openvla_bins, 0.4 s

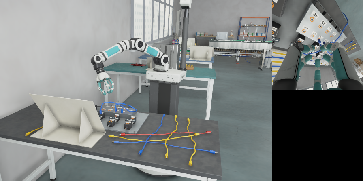R -211 11 1687, 33 94 -2, 78 -28 -56, 37, tips 0 -27 146, 25 -8 145, 15 21 146, -15 21 145, -25 -8 146. Base. Camera 1499, 1 -96 -29

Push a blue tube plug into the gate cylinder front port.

146 88 203 135 125 117 66 128 126 129 129 128 129 130 130 129 127 130 129 126 128 129 128 128 128
